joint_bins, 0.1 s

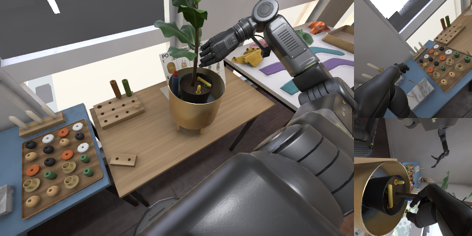R joints 10 74 15 93 122 -86 -114, 412 -430 354, 65 20 -74, -30 96 0, 4, tips 15 33 124, 16 60 126, 7 44 74, -10 40 66, -21 39 60. L joints 101 97 -87 121 89 -65 11, 372 402 339, 0 0 -100, -97 26 0, 96, tips 14 31 112, 21 -124 112, 4 -125 113, -13 -125 110, -29 -121 89. Torso joints 315. Base. Head -36 52. Camera 63 -45 678, 48 -36 -80, -59 -81 1

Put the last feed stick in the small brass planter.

108 116 154 145 113 131 146 25 128 128 128 128 128 128 128 128 128 128 128 128 128 128 128 128 128 128 128 128 128 128 255 128 128 128 128 128 128 128 128 128 128 128 128 128 128 128 128 128 128 128 128 128
